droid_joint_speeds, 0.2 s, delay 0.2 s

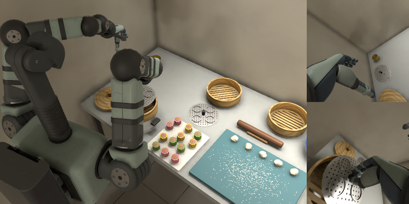R joints 155 -10 9 111 -31 -12 -30, 467 -3 160, 0 -1 -100, 52 85 -1, 8, tips 12 26 105, 18 47 106, 4 46 105, -11 41 102. L joints 156 9 46 94 56 -18 -2, 552 102 322, 14 3 -99, -97 -17 -14, 81, tips 13 10 103, 18 -89 104, 3 -89 105, -11 -90 102. Torso joints 629. Base. Camera -277 -531 1022, 60 37 -72, 46 -89 -7

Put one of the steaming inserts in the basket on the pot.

[0.02, 0.05, 0.09, 0.22, 0.17, 0.25, 0.00, 1.00, 0.003, 0.006, -0.002, 0.000, 0.000, 0.000, 0.000, 0.000, 0.000, 0.000, 0.000, 0.000, -0.01, 0.00, -0.01, -0.01, -0.01, 0.00, -0.01, 0.00, 0.000, 0.000, 0.000, 0.000, 0.000, 0.000, 0.000, 0.000, 0.000, 0.000, 0.000, 0.000, 0.000, 0.000, 0.000, 0.00]
